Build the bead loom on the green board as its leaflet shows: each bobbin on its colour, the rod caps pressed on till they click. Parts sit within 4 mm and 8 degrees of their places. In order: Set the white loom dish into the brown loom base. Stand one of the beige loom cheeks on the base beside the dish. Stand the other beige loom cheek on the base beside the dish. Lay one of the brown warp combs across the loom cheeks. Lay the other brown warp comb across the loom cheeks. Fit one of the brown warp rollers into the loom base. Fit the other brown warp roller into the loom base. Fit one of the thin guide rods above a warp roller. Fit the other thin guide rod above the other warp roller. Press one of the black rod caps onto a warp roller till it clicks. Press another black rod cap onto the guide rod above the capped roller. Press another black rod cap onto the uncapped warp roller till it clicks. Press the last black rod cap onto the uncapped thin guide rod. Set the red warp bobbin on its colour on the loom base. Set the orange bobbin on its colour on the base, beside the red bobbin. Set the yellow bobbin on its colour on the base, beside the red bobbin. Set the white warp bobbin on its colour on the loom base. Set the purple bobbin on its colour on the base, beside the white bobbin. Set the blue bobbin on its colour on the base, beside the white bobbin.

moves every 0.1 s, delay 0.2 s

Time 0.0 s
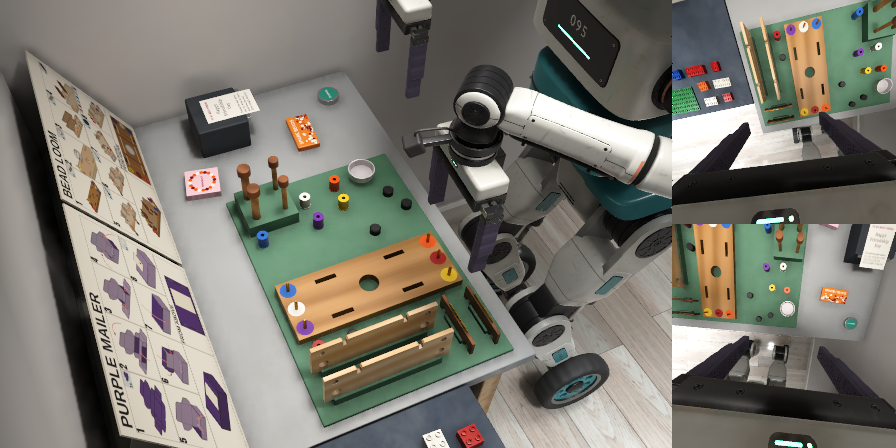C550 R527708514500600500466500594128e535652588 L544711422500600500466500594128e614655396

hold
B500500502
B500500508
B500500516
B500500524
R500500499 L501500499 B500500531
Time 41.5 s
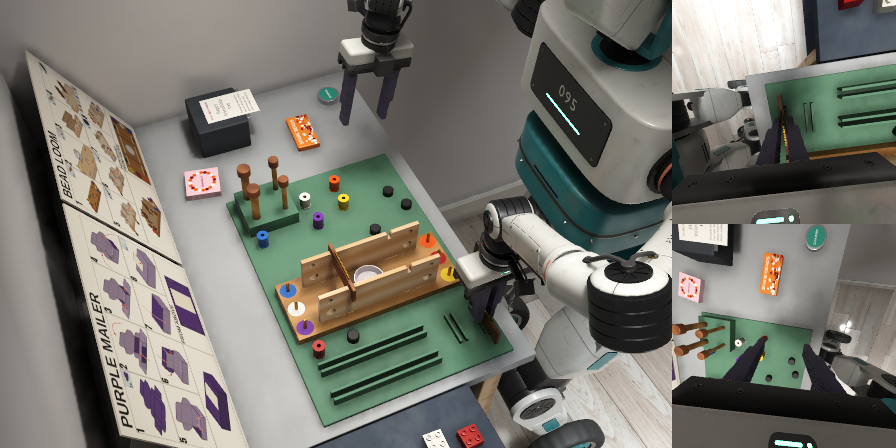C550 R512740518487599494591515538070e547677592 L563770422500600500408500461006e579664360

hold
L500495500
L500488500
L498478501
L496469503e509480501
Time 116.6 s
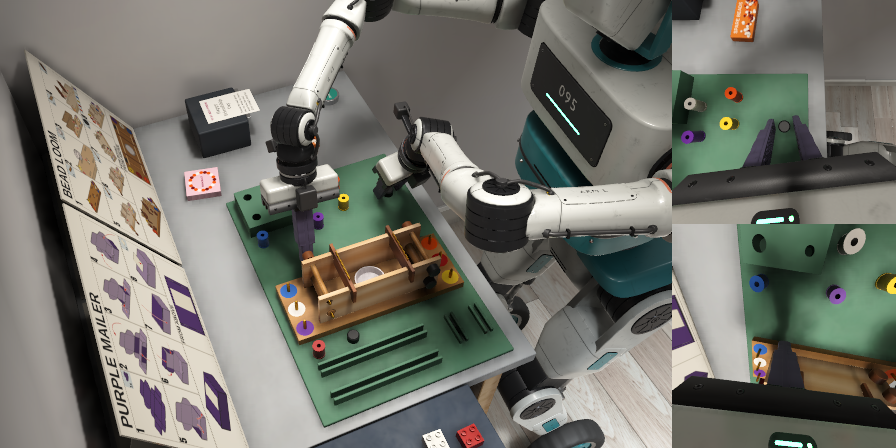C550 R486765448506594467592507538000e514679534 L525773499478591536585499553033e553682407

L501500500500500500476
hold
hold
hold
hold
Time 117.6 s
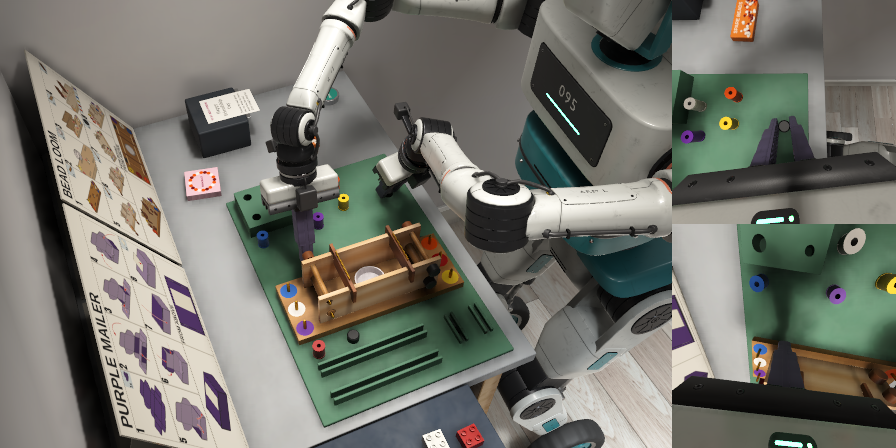C550 R486765448506594467592507538000e514679534 L525773499478591536585499553020e553682407

L507471490505490491500
R500500500 L510467485507485487500
L513465482508482483500
L513464481508481482500
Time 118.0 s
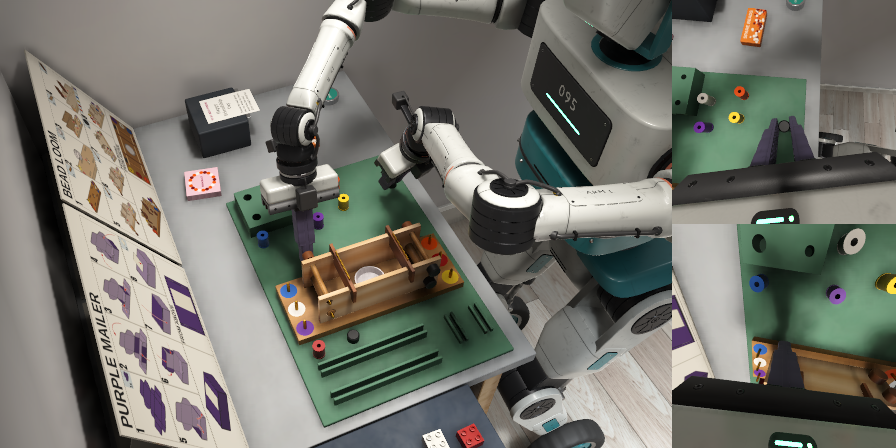C550 R486765448506594467592507538000e514679534 L526762497481591538580492560020e554677402

L513464481509482482500e512490468
L511467480509482483500e514493467
L508470477509481483500
L504478472509481482500
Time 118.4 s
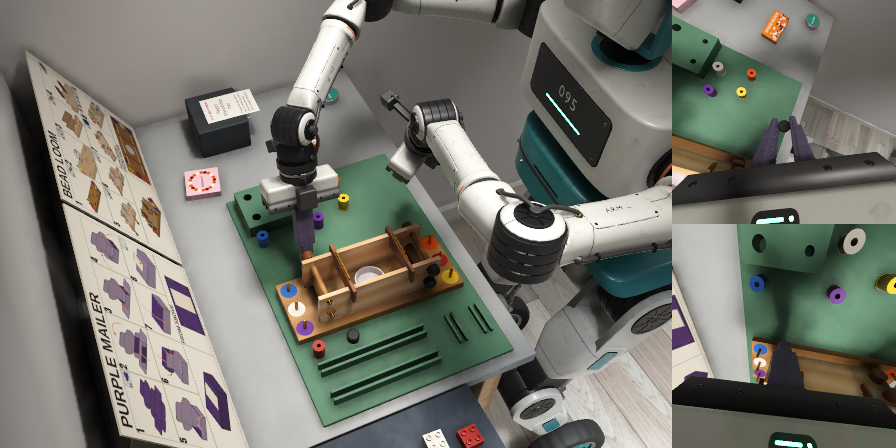C550 R486765448506594467592507538000e514679534 L532747489492589546555466576020e559673387

L499486468509481482500
L494493465509481482500
L492497462508482482500
L490498461508482483500
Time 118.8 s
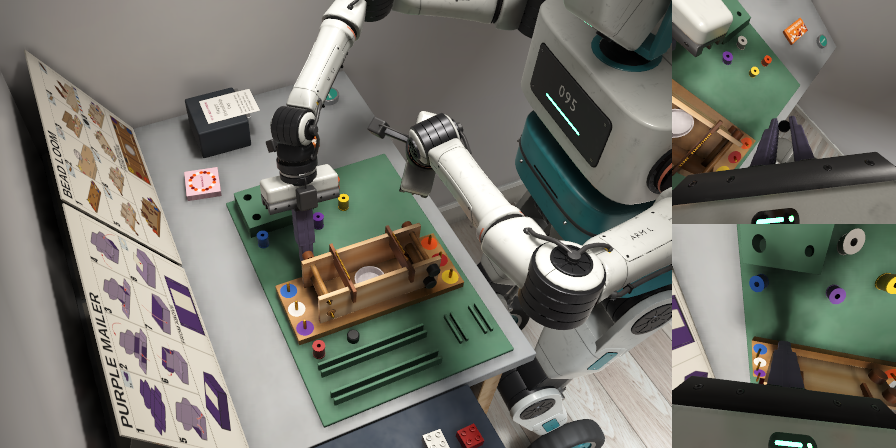C550 R486765448506594467592507538000e514679534 L533736477499583556520445581020e567675371

L490499460508481483500
L490499460509481483500e525511475
L489499461509481483500
L489499460508482483500
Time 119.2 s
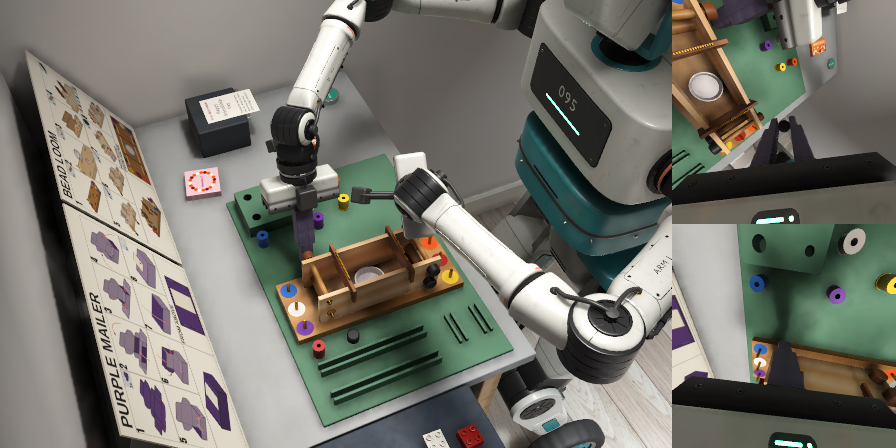C550 R486765448506594467592507538000e514679534 L529735460502574567481435573020e577682358

L489499460508482483500
L489498460508481483500
L488498461508481483500
L487501462509481483500
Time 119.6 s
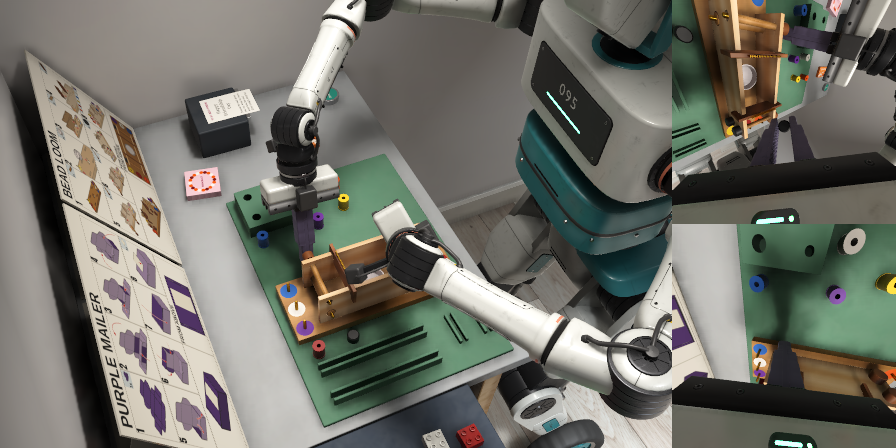C550 R486765448506594467592507538000e514679534 L525734442500564577445436554020e588687350

L486505465509481484500
L485512470508481484500
L483520475508481483500e503509499
L481527481509481483500e500511501
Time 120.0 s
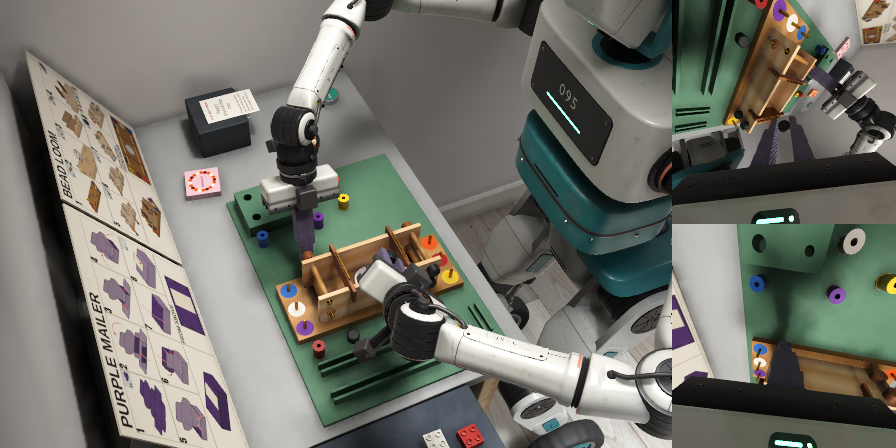C550 R486765448506594467592507538000e514679534 L519735425492554584418448525020e596690345

L479532486509481483500
L478535487508481483500
L479536487508481484500
L479534488507482485500
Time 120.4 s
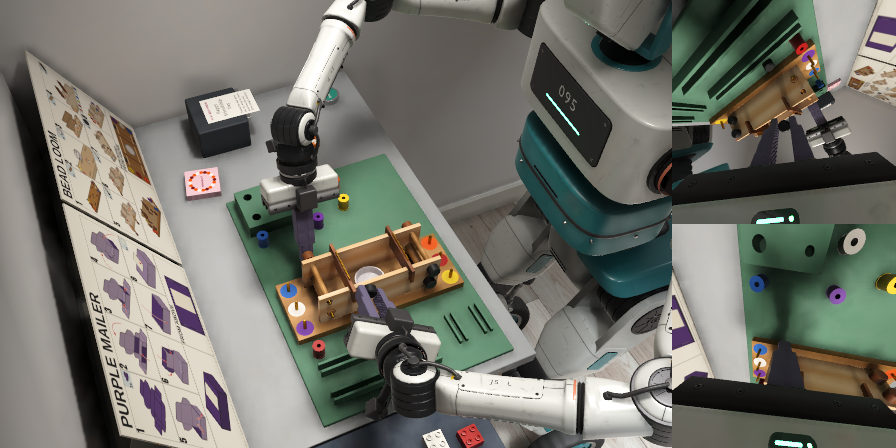C550 R486765448506594467592507538000e514679534 L511746416480546586405471494020e596696346

L480532492506484486500
L484525503504489491500
L489517512502495496500
L494508510
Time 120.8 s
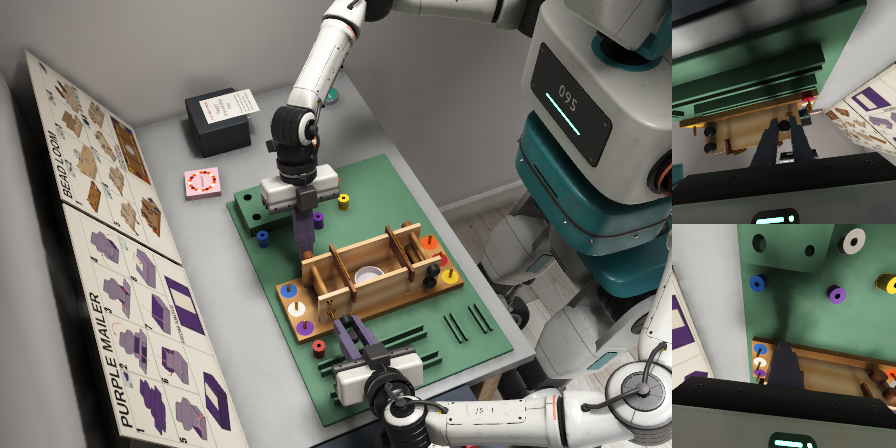C550 R486765448506594467592507538000e514679534 L502761411469543585406496467020e593704350

L498503504
hold
hold
L500499502
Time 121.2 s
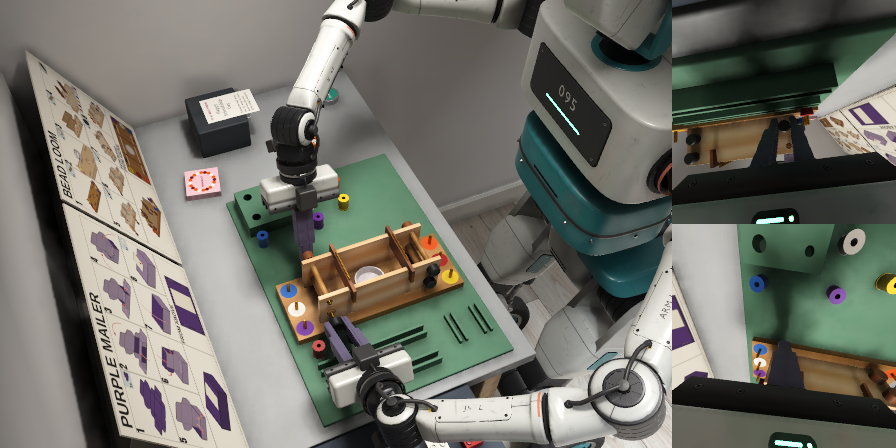C550 R486765448506594467592507538000e514679534 L499766415466542584407500463020e590707352

R499499499501500500500 L499499504
R500499498 L498499505
R501499498 L497500505
R501500498 L497500505499499500500
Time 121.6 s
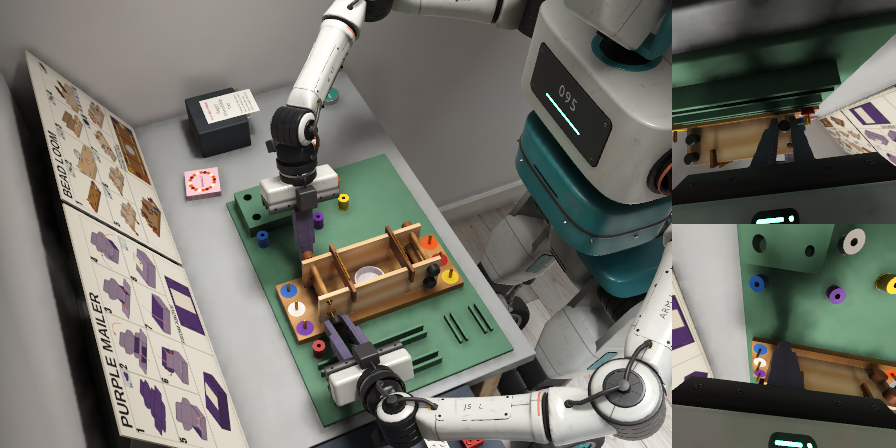C550 R485765448506594468592507538000e514679534 L499765416466542584407500463020e590707352

R501500497 L498500505
R502500496 L499500505500500500500
R503500495 L498500506
R503500493 L498500507
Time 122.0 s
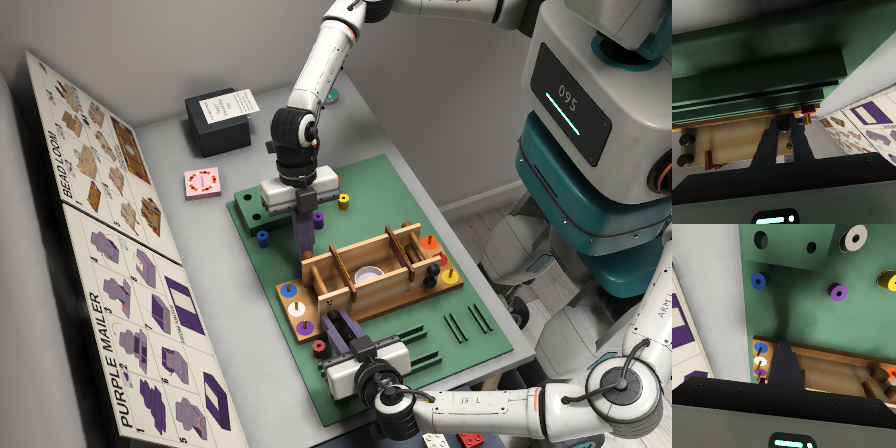C550 R486764447506595468592507538000e514679533 L498765418466543583407500462020e589707353

R504499490 L497500509
R505499490
hold
R504499493 L499501507
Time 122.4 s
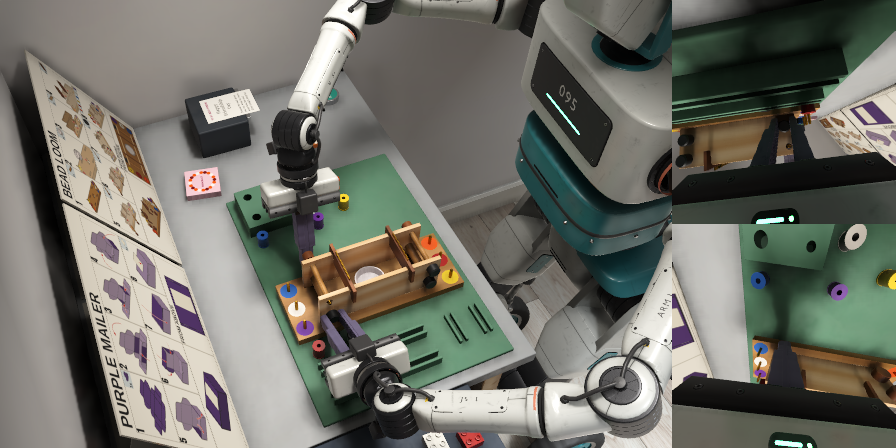C550 R486765447505595470593507537000e514679531 L497765418466543583407500462021e589707353

R503498495 L499501504
R501498498497499499500 L500501502
R500499501 L501501501
hold
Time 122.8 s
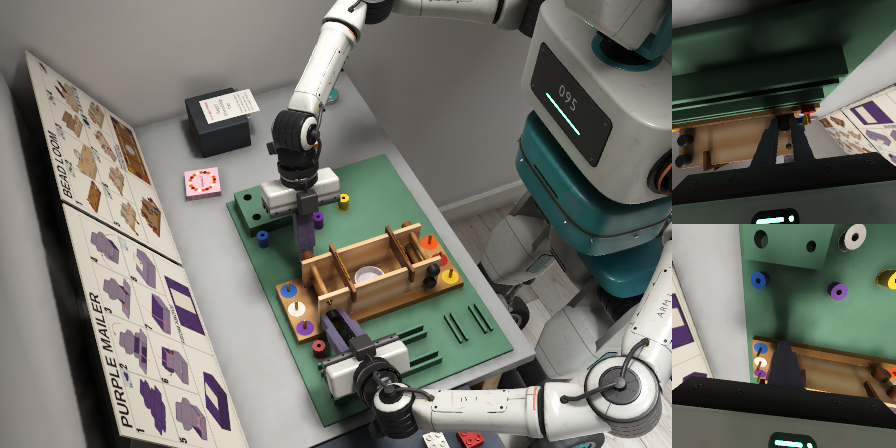C550 R486765447505595470592507537000e514679531 L497765418466543584407500462020e589707353

L501501500
hold
hold
L501501500500500500512
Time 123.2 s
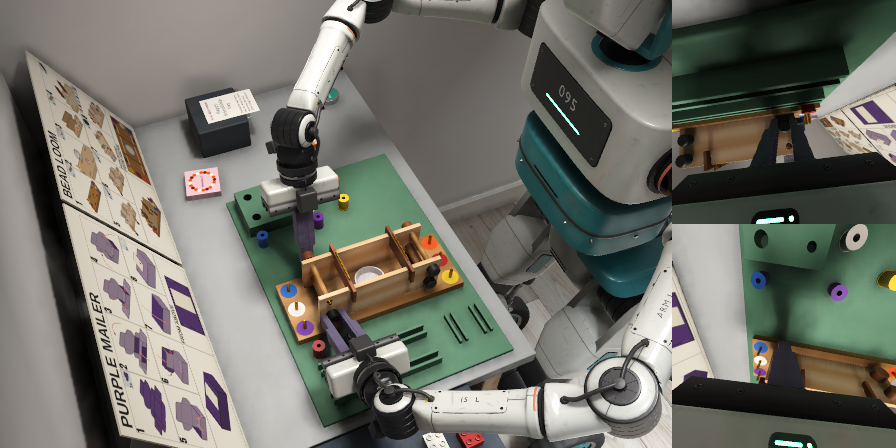C550 R486764447506594468592507538000e514679533 L497765418466542584407500462020e589707353

hold
hold
hold
R499496503 L501496495
R496489509 L504491488e504490494
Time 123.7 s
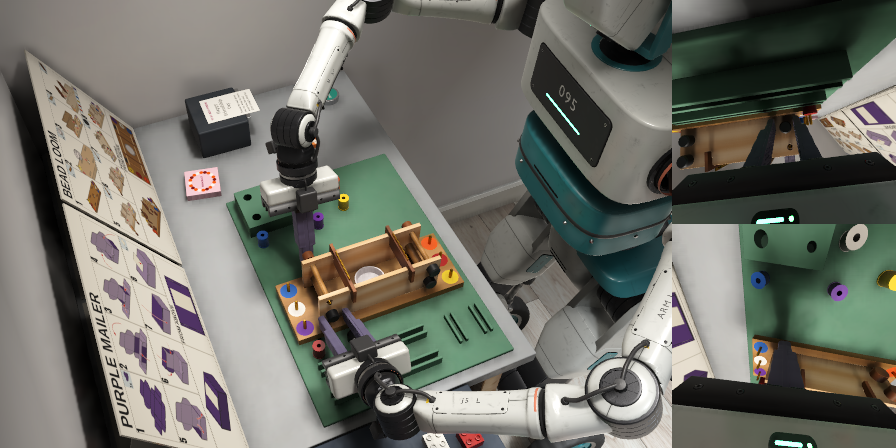C550 R486764447506594468592507538000e514679533 L498766419466542584407500462032e590708353

R496483507 L505487487501497496500e507487491
R499480499 L502484492504492490500e510485490
R502484495 L500483496506487485500e510485490
L499481498507484482500e510483490
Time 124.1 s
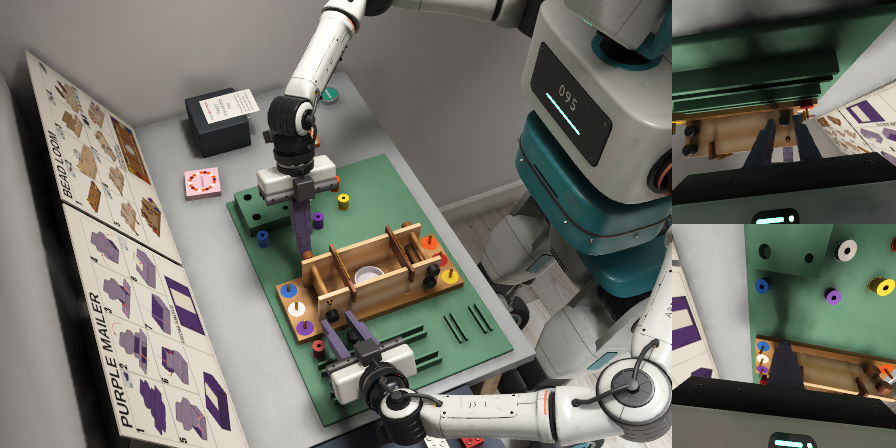C550 R485759449506594467592507538000e514677535 L499762414465543583409504459032e591704351

L499481499508483481500e511479490
L499482499508482481500
L499482499508482481500
L499481499508483481500
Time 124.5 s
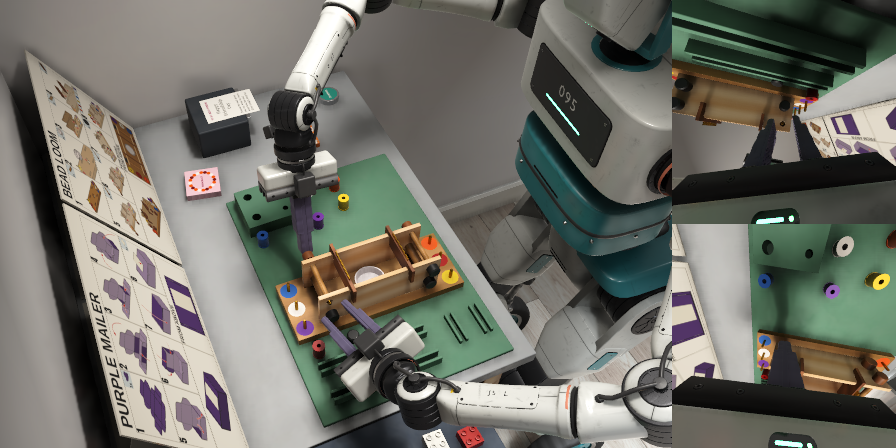C550 R485756448506594468592507538000e515675535 L499754413456545578427533440032e596697346

L499481499508483480500
L500482498508482480500
L500482499508482480500
L500482499508483481500
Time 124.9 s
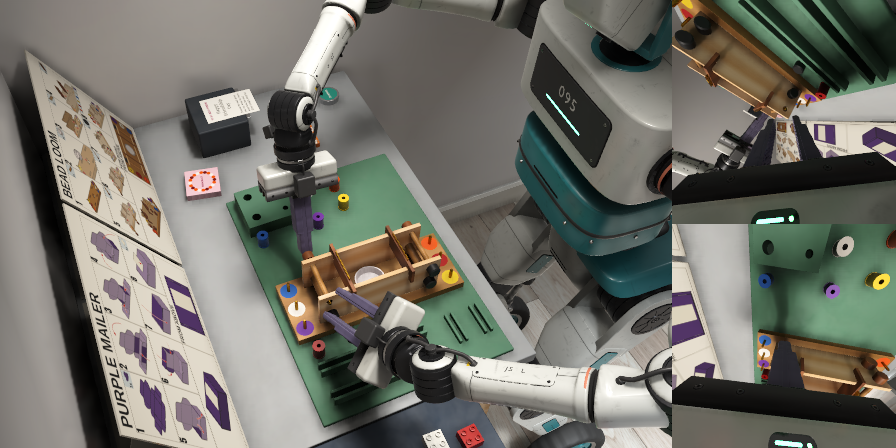C550 R485756448506594468592507538000e515675535 L498745413450550571458558430032e598685344

L500482500507483481500
L500482499507483480500
R500499500 L501483500508483480500
L502485500508482480500
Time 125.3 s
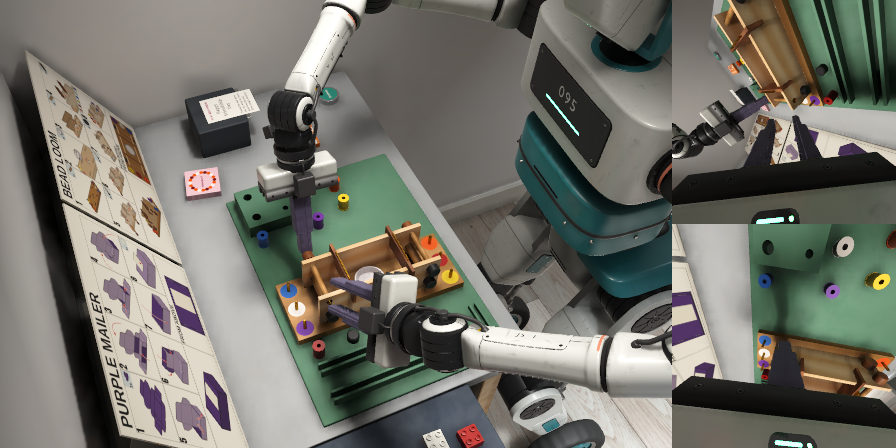C550 R485756448506594468592507538000e515675535 L499737413448557563496573432032e598671345

L506490502508482480500e498471512
L510497506507482480500e499479509
L510507505507482480500e496485509
L506514503508482481500e491491510
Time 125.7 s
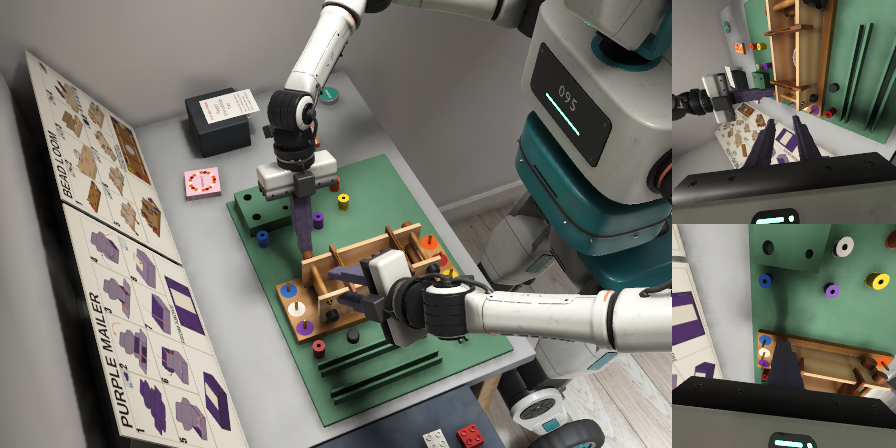C550 R485756448506594468592507538000e515675535 L500732413450565557536576445032e597655351

L503519501508483481500e488497509
L502520500508483481500e486501508
L503521500508482480500e486505506
L503521500508482480500e487507505
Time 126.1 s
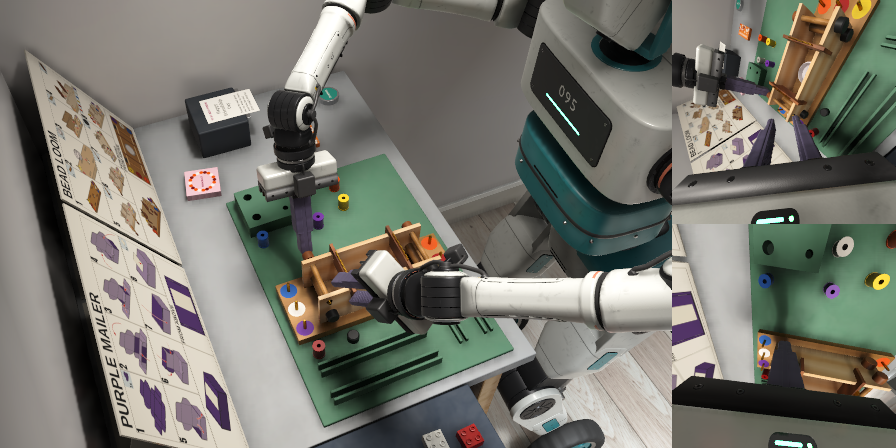C550 R485756448506594468592507538000e515675535 L503738414455573552569565468032e594651354

L502521500508482481500e487508505
L502520500508482481500e487510504
L502520501507483480500e487513503
L502520501507483480500e488516502
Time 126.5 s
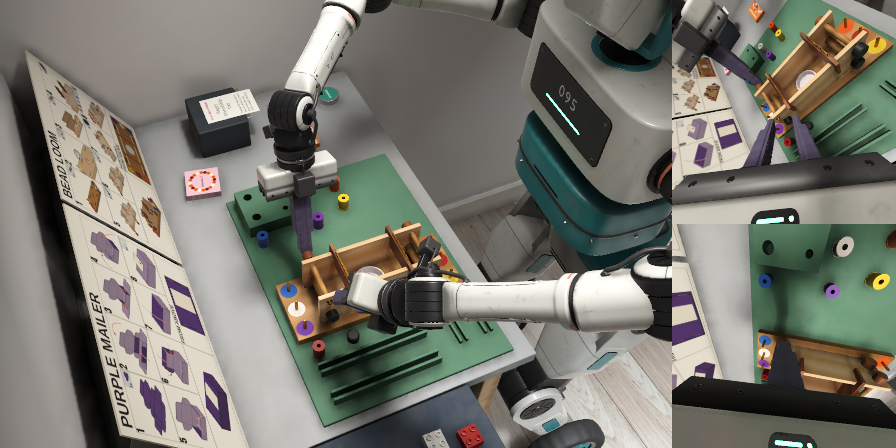C550 R485756448506594468592507538000e515675535 L504748414464578550590543497032e588654357

L503520500508482481500e490517501
L503519500507483482500e492518500
L502518501506486485500e493520499
L501519501504491490500e495520498
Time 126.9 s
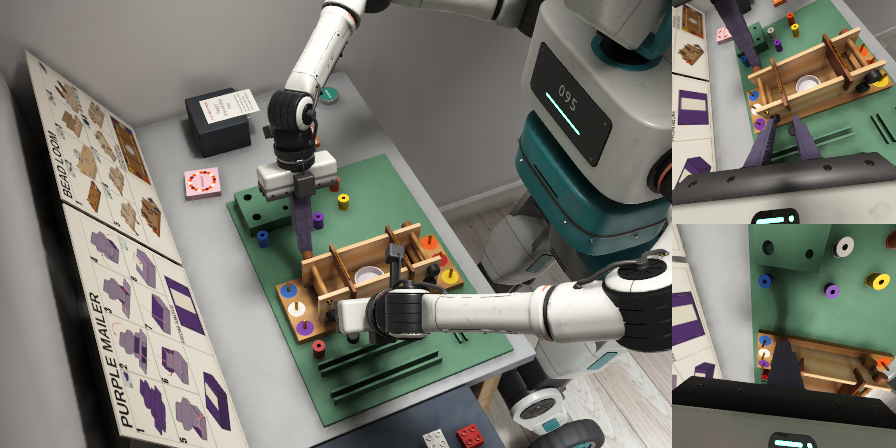C550 R485756448506594468592507538000e515675535 L505756414475582552596514526032e583661358

L500515500502495495500e497515498
hold
hold
hold
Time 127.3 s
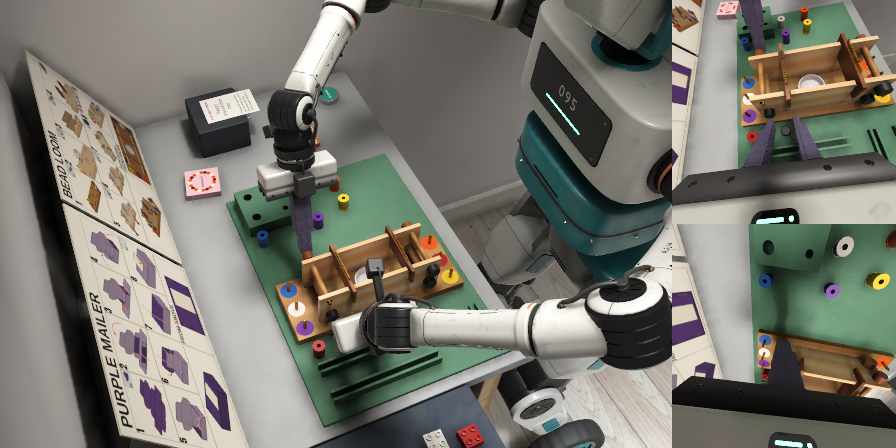C550 R485756448506594468592507538000e515675535 L506763415479582553593499537032e580669357

L500500500
L500506500
L500516500e500515497
L500521500e500522496
L500521500e500517498
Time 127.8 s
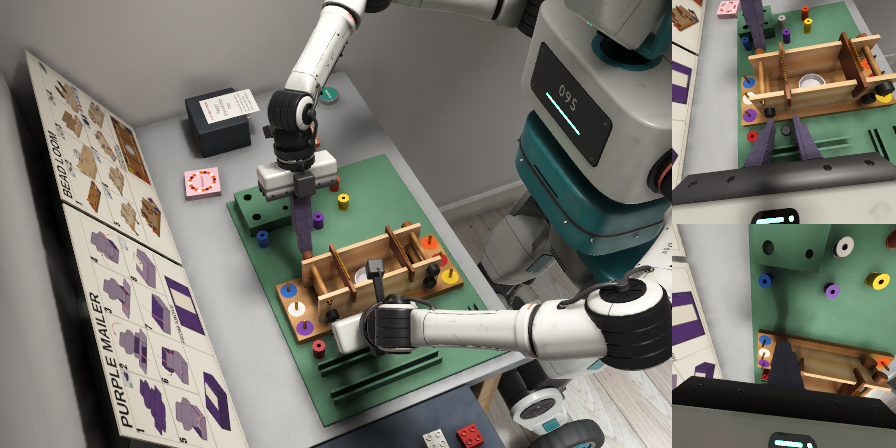C550 R485756448506594468592507538000e515675535 L506764415479582553593500537032e580670357

L500515500e498508501
hold
hold
hold
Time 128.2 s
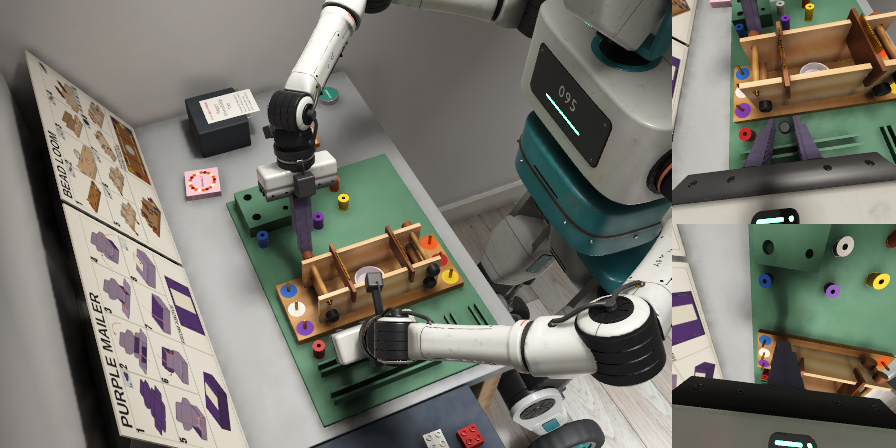C550 R485756448506594468592507538000e515675535 L506772415479582553593500537032e579677357

L500501500500500500476
hold
hold
L500501500
hold
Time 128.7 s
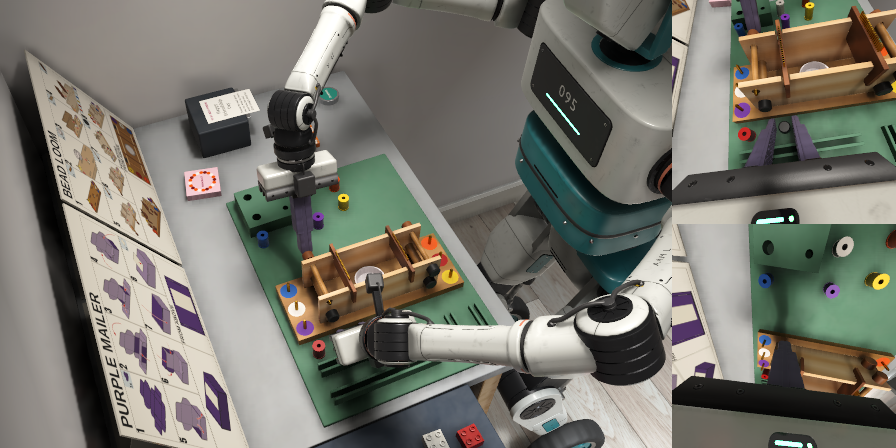C550 R485756448506594468592507538000e515675535 L506772415479582553593500537021e579677357

hold
L500496500
L500487500
L499480500499503503500
R500500500 L499480499497508508500
L499482498496513512500
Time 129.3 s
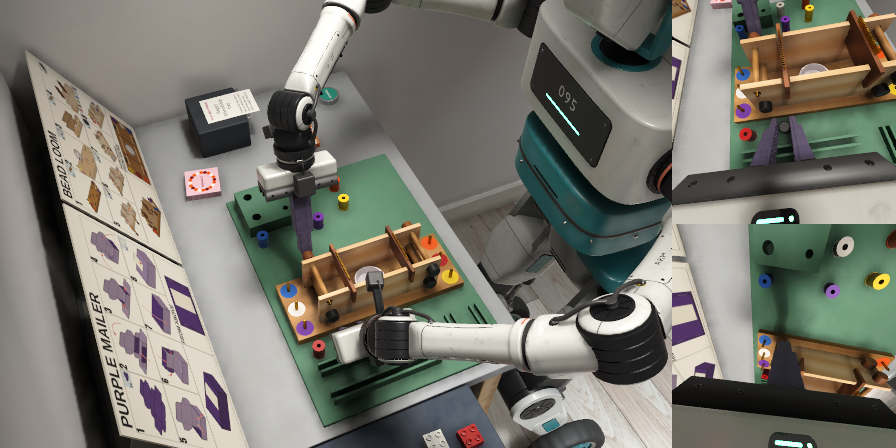C550 R485756448506594468592507538000e515675535 L506770415479582553593500537021e580675356

L497483497494516515500
L497485498493518517500
L497487498493518517500
L497491498493518517500
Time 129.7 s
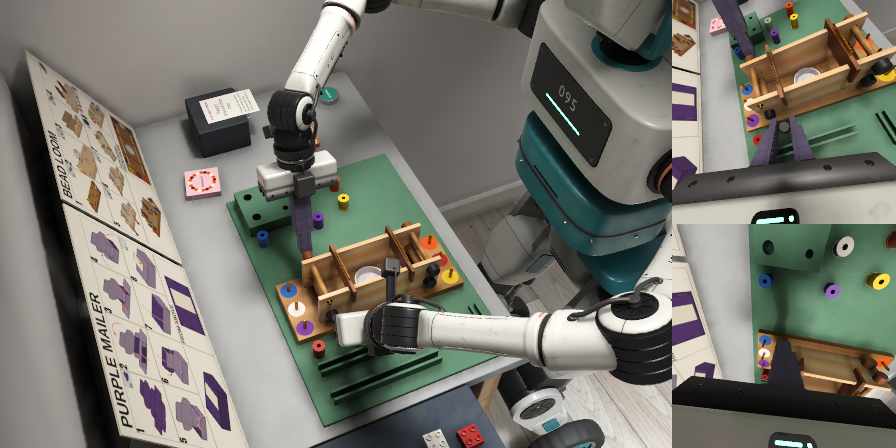C550 R485756448506594468592507538000e515675535 L505762414474582552596518520021e584671354

L497494498493519517500
L498497498493519517500
L498498498494518518500
L498499498494518518500
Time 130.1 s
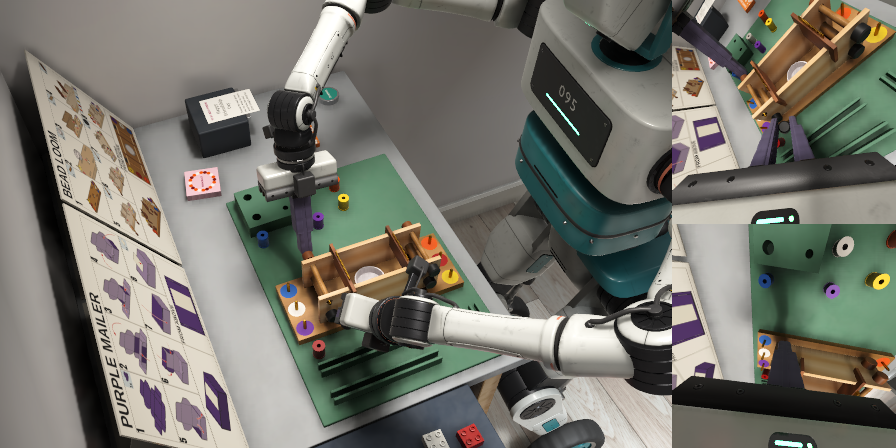C550 R485756448506594468592507538000e515675535 L504758413468580551590543489021e588672351

L498499498493519517500
L498499499493519517500
L498499498493518518500
L498499498493518518500
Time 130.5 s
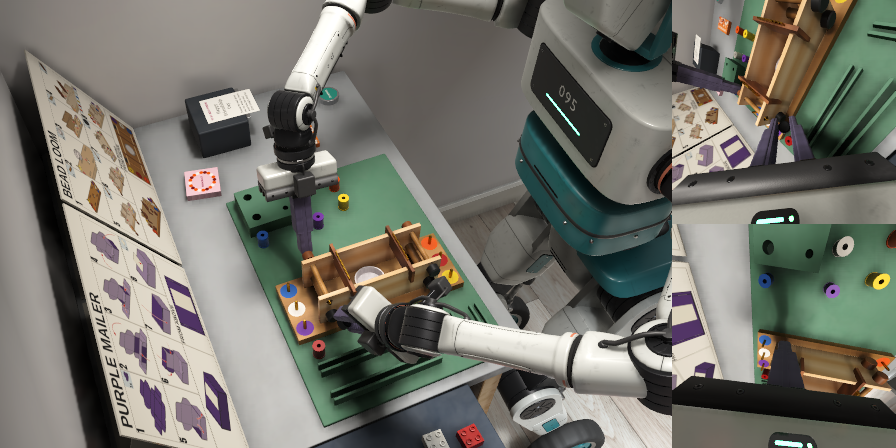C550 R485756448506594468592507538000e515675535 L503757412462575553568562461021e592677348

L498499498493518517500
L498499499493518517500
L498498499493519518500
L498498499493519518500
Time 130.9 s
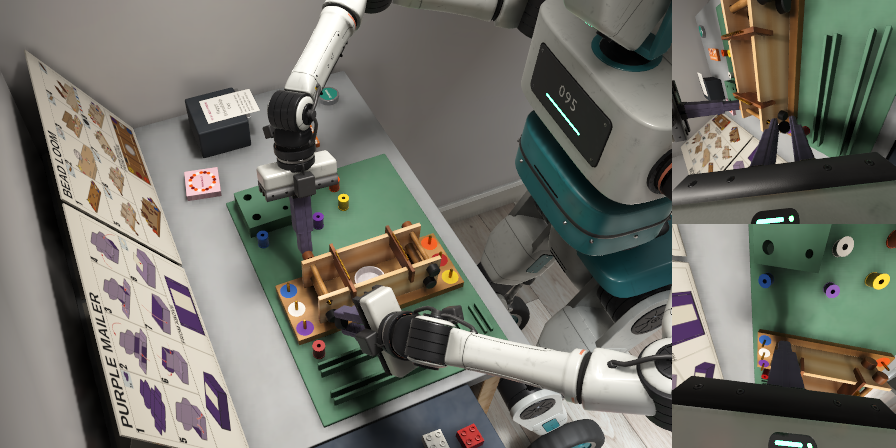C550 R485756448506594468592507538000e515675535 L502756412458571557536570439021e596684345

L499499499493519517500
L499499499493518517500
L499499499493518518500
L499499499493519518500
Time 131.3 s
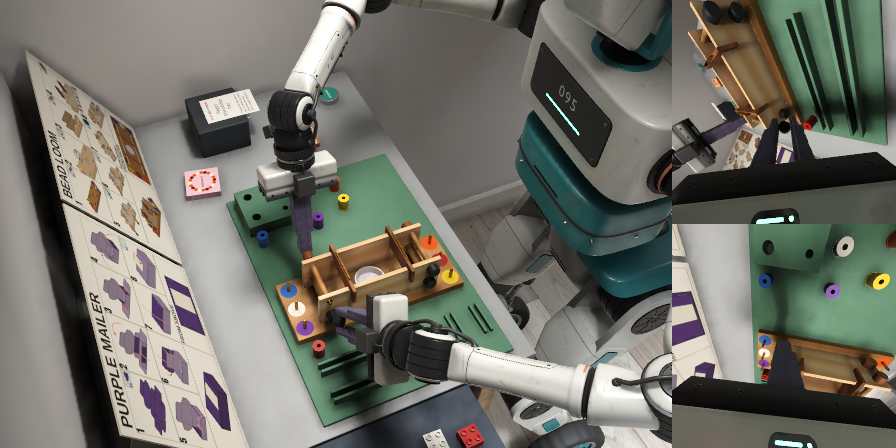C550 R485756448506594468592507538000e515675535 L501756411457566562497567426021e598690344

L499499499493519517500
L499499499493519517500
L499499499493519518500
L500499499493519518500
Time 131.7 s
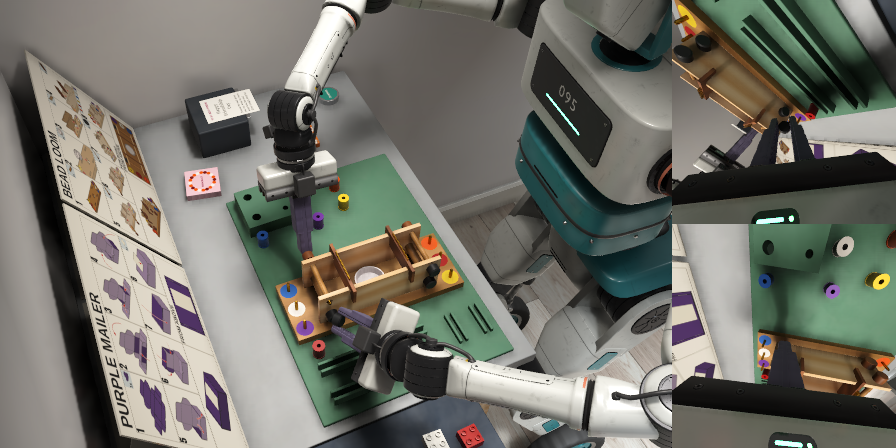C550 R485756448506594468592507538000e515675535 L501755410458561567460554426021e599697345

L500499499493518517500
L499499499493518517500
L500499499493519517500e492505505
L500500499493518517500
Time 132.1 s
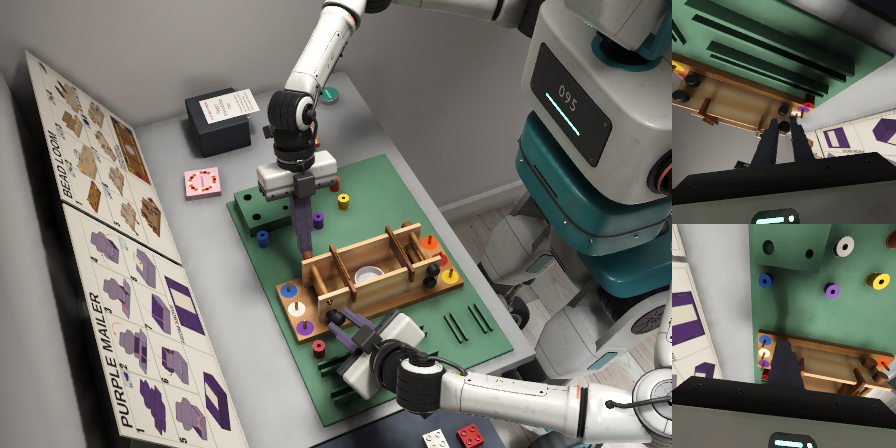C550 R485756448506594468592507538000e515675535 L501755410462558572429531437021e598701346

L499500500493516516500
L497504506495512511500
L494508514498506505500
L494509515
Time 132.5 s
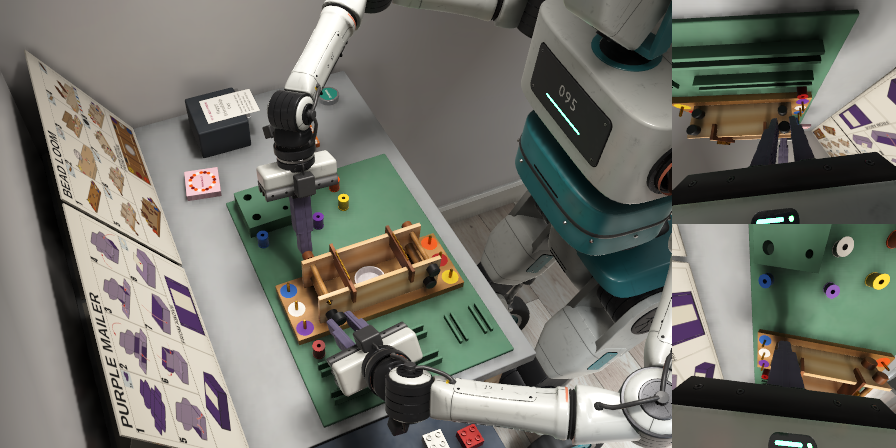C550 R485756448506594468592507538000e515675535 L500754410467557576410505458021e596704348

hold
L499501501
hold
hold
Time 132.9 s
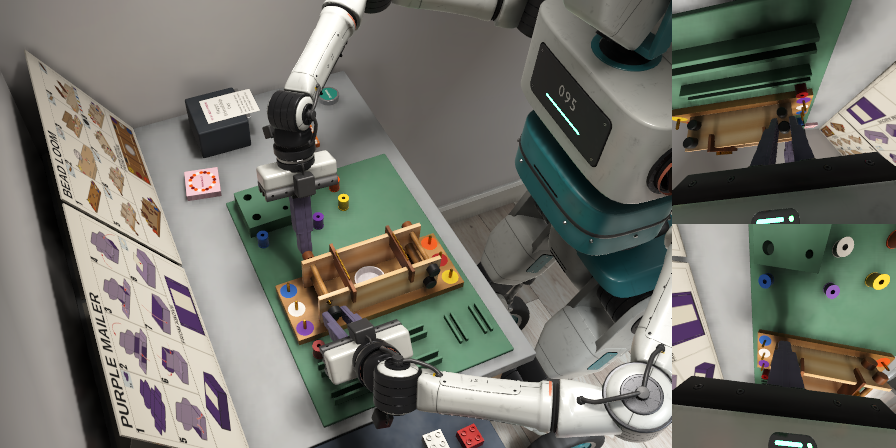C550 R485756448506594468592507538000e515675535 L498757414469557576407500463021e592706351

R499499499 L499499501
R499498498499501500500 L499498502499500500500
R500498498 L498498504
R500499498 L498499505
R501500497 L498500505
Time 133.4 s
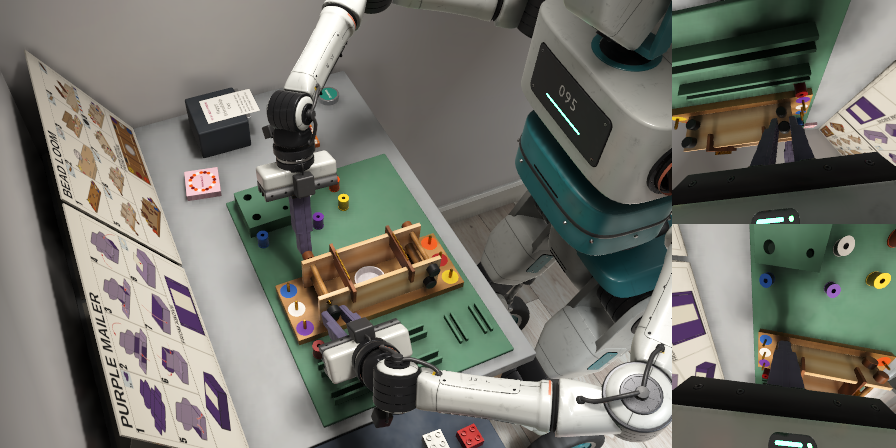C550 R485756447506594467592507537000e515675535 L498757415469557576407500462021e592706351

R501500497 L498500505
R502500496 L498500506
R502500495 L498500506
R503500493 L497500507
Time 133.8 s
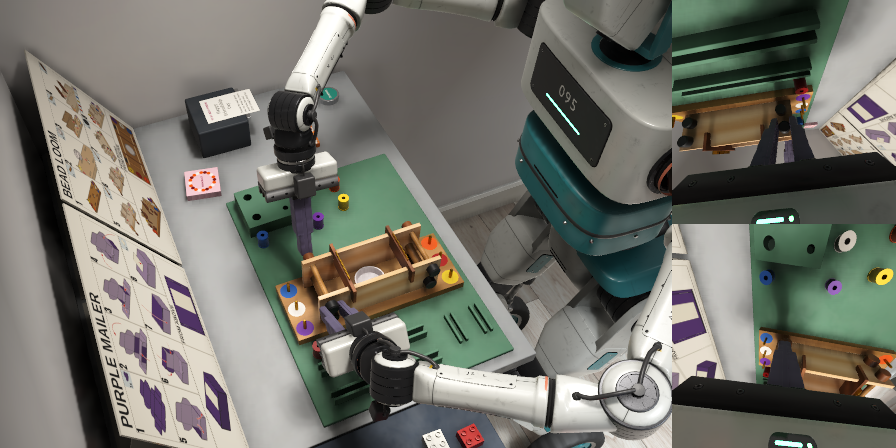C550 R485755446506594467593507537000e514675534 L497757417469557576407500462021e591705351

R504499491 L497500508
R505499490 L497500509501500500500
L497500508
R504498493 L498500506
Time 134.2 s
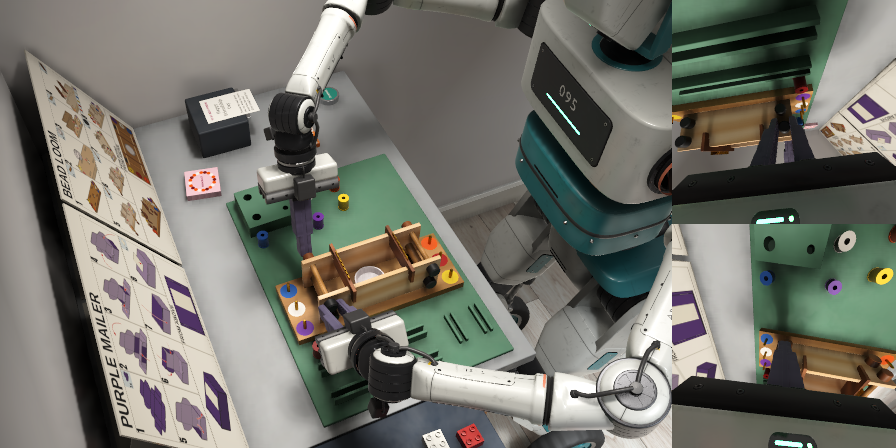C550 R485756446505595468593507537000e514675533 L497757418469558575407500462021e590705352

R503498496 L499500504
R502499499 L500500502
R501500501 L500500500
hold
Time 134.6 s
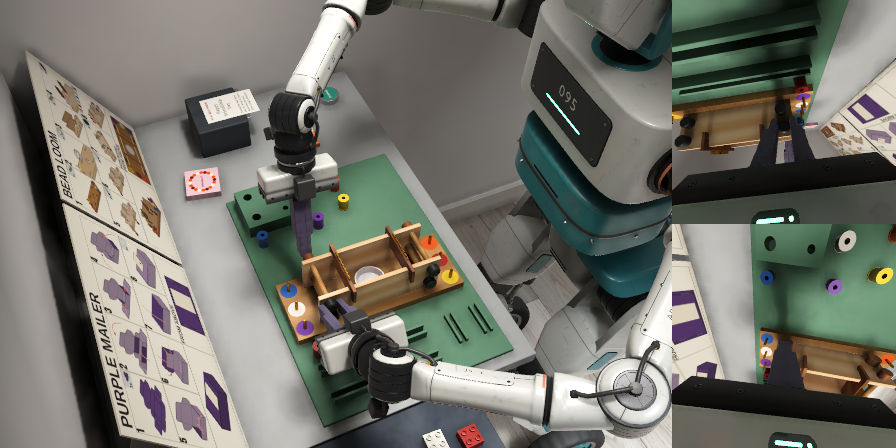C550 R485755446505595468593507537000e514675533 L497757418469558576407500462021e590705352

R500500501
hold
hold
R500500500500500500531 L501500499500500500512
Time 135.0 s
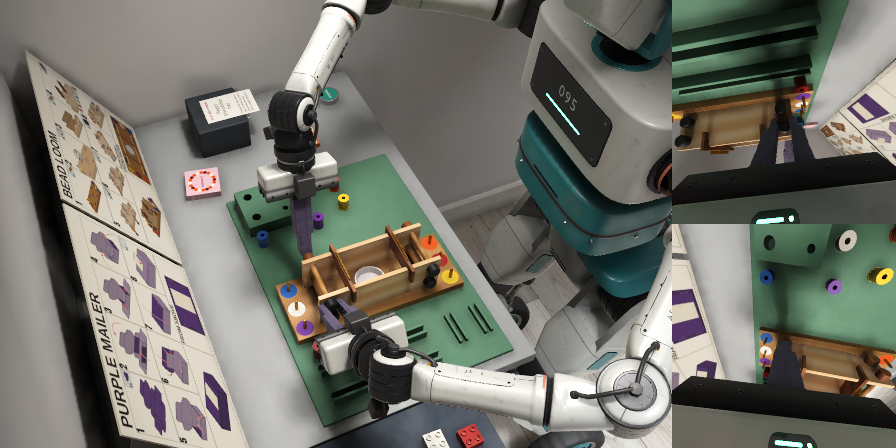C550 R485755446506594467593507537000e514675534 L497757418469557576407500462021e590706352

hold
L500500500
hold
hold
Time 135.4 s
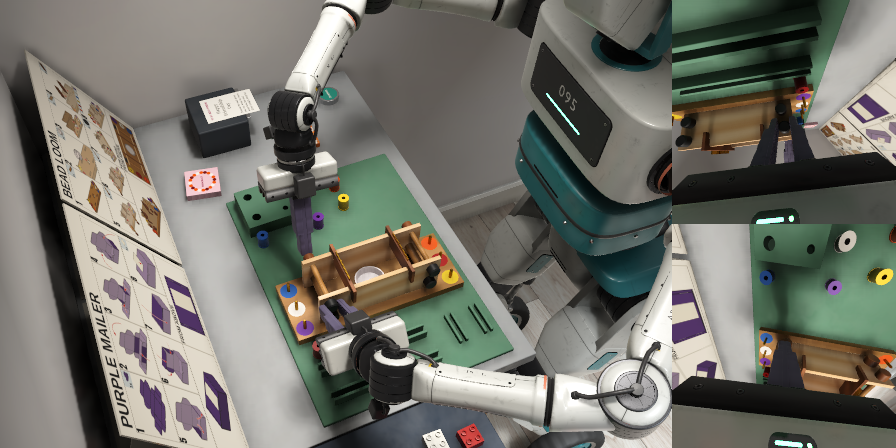C550 R485755447506594467593507537000e514675534 L497757417469557576407500462021e591706352

hold
hold
hold
R500500502 L501499499
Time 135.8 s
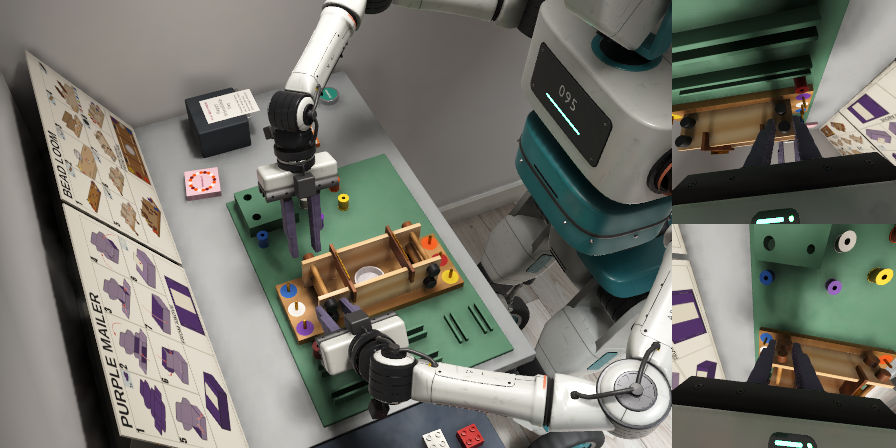C550 R485755447506594467593507537031e514675534 L497757418469557576407500462033e590706352

R499499509501501500500 L503496493
R498499519502502500500 L505492487499500499500
R504501533505507500500 L502495487493500497500
R510505546508512499500 L498501491486500494500
R513506553510515499500e509483531 L495505494480500492500e478471507
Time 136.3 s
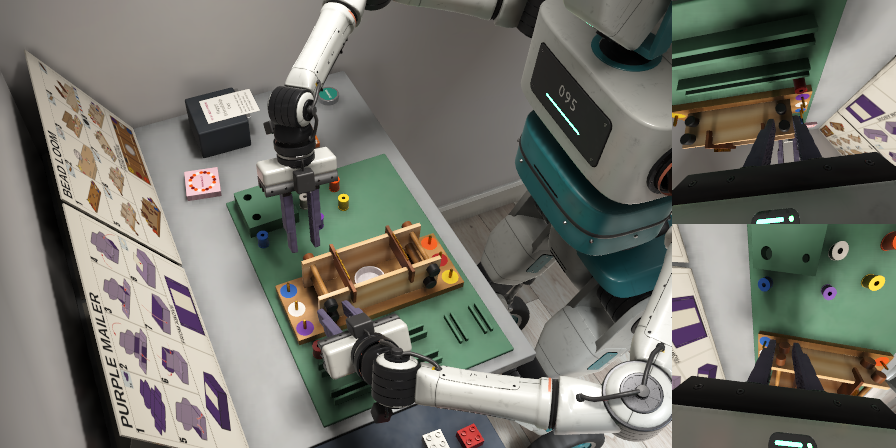C550 R485755451505595468593507536031e515674537 L498755415469558576407500462033e592704350

R515506556511516499500e511483530 L494507494477501490500e472468514
R515506557511516499500e512487529 L493507493476500490500
R515507557511516498500 L493507493476500490500
R515507555511516498500 L493506492475500490500
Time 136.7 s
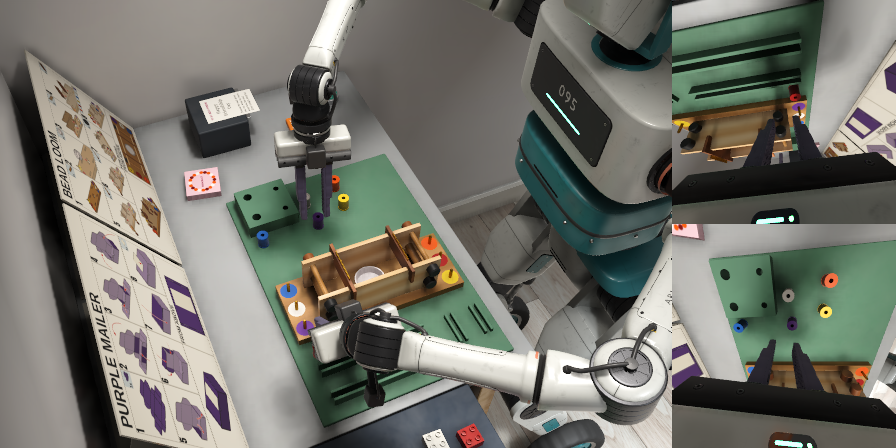C550 R490757473500598480599503516031e519668551 L496757411477579557407501463033e584693353

R514507550511514499500e511504526 L493506492475500491500
R510509536508510499500e507509518 L494505493477500491500
R506512521505506499500 L495505493479500492500
R502508509 L495508495484500494500
